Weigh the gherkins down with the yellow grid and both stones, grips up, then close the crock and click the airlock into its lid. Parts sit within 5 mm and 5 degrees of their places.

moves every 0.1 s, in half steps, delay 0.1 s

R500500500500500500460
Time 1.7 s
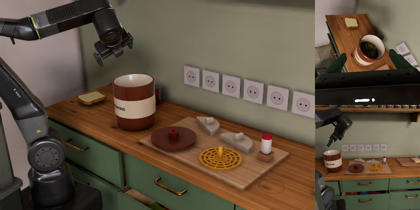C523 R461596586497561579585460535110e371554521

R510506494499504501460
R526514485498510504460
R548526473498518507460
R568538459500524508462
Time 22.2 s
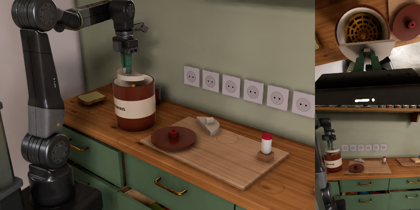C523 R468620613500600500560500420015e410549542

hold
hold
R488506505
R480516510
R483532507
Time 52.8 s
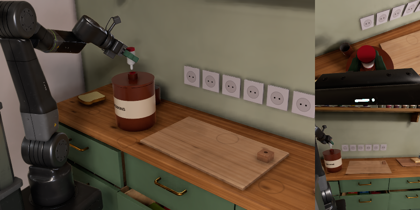C523 R476611622568563538548500412030e400549520

hold
R500510500
R500520500
R500522500
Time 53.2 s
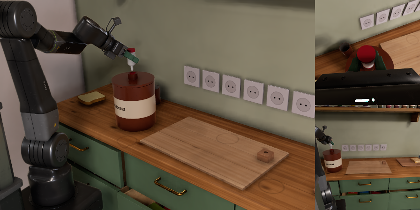C523 R476613622568563538548500412030e400549521

R500518500
R500512500
hold
hold
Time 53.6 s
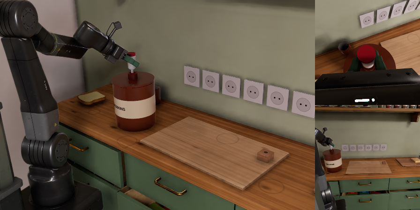C523 R476616622568563538548500412030e401549522

hold
R500508500
R500518500
R501524499
R501524499
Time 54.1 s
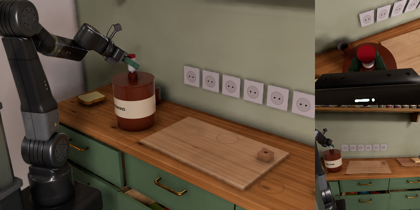C523 R476618622568563538548500412030e401549523

R501522501
R501526501499500501500
R504534502
R505542503
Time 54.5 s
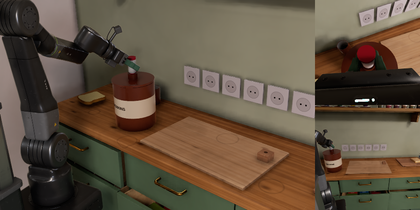C523 R476620622569562538548500412030e401548524

hold
R503502503499500501500
hold
hold
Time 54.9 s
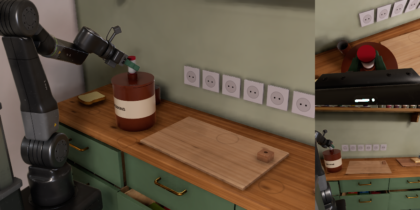C523 R476620622569561538549500413030e401549524

hold
R500502500
R500498500
R500494500
R500490500
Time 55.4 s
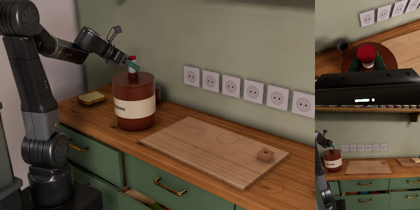C523 R477620623569562538549500413030e401549524

hold
hold
hold
R497502497
R497508497
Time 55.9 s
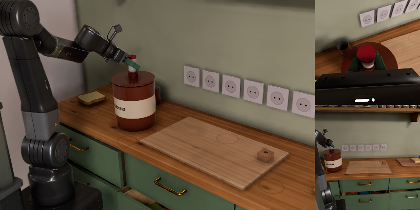C523 R477619623569562538548500413030e401549524

hold
R499502499500500500526
hold
hold
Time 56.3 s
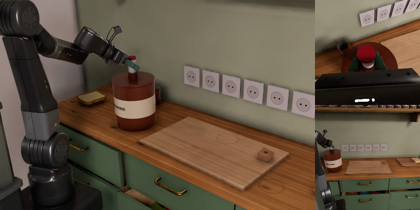C523 R476620622569561538549500413030e401549524

hold
hold
hold
R499498499
R489490494
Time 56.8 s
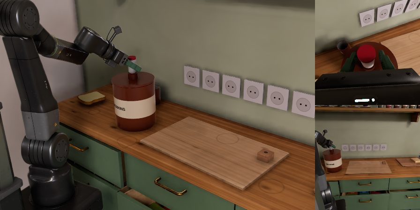C523 R476620622569562538549500413056e401549524

R478476487
R462460478
R451448472
R449448470
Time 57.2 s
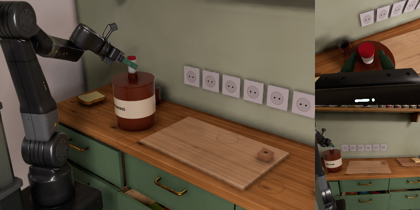C523 R472615620569562538549500413056e400549518

R456456475
R468468483
R479478489
hold
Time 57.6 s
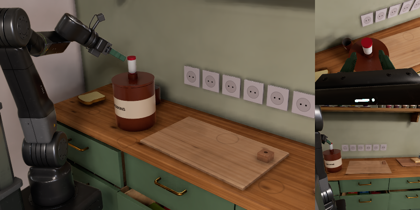C523 R462606614569562538549500413056e401552506

R499498499
hold
hold
hold
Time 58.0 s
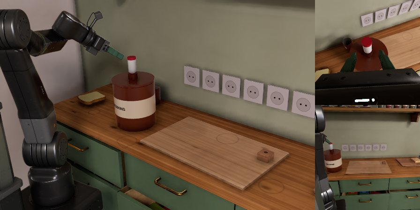C523 R461604614569562538549500413056e401552504

hold
hold
hold
hold
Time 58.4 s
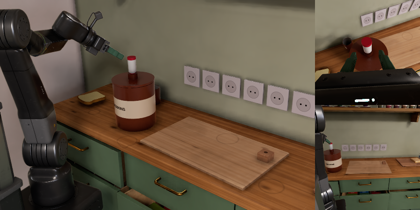C523 R461604614569562538549500413056e401552504

hold
hold
hold
hold
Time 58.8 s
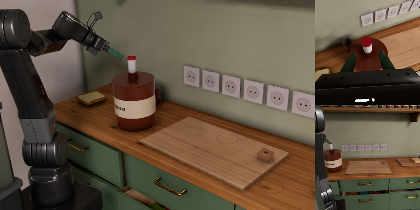C523 R461604614569562538549500413056e401552504

done
